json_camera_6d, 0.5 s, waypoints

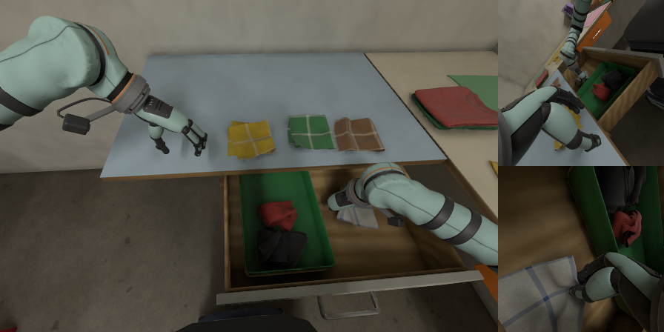R 267 105 591, 45 14 88, -86 32 39, 0, tips 14 32 105, 19 45 105, 3 45 106. L -135 -32 408, -3 58 82, -100 -2 -2, 51, tips 13 -8 104, 17 -71 105, 4 -71 105. Base. Head -5 38. Camera 567, 2 -58 -82
{"right": {"position": [0.267, 0.105, 0.591], "rotation": [0.231, 0.937, -0.264, -0.861, 0.323, 0.393], "gripper": 0.000, "thumb": [0.014, 0.032, 0.105], "index": [0.019, 0.045, 0.105], "middle": [0.003, 0.045, 0.106]}, "left": {"position": [-0.135, -0.032, 0.408], "rotation": [-0.009, 0.817, -0.577, -1.000, -0.023, -0.017], "gripper": 0.051, "thumb": [0.013, -0.008, 0.104], "index": [0.017, -0.071, 0.105], "middle": [0.004, -0.071, 0.105]}, "base": [0.000, 0.000, 0.000], "head": [-0.087, 0.664]}

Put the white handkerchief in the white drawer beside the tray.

{"right": {"position": [0.266, 0.105, 0.590], "rotation": [0.209, 0.945, -0.254, -0.894, 0.289, 0.343], "gripper": 0.008, "thumb": [0.013, 0.028, 0.105], "index": [0.018, 0.050, 0.105], "middle": [0.003, 0.051, 0.105]}, "left": {"position": [-0.135, -0.032, 0.408], "rotation": [-0.009, 0.817, -0.576, -1.000, -0.023, -0.017], "gripper": 0.051, "thumb": [0.013, -0.007, 0.104], "index": [0.017, -0.071, 0.105], "middle": [0.004, -0.071, 0.105]}, "base": [0.000, 0.000, 0.000], "head": [-0.088, 0.664]}
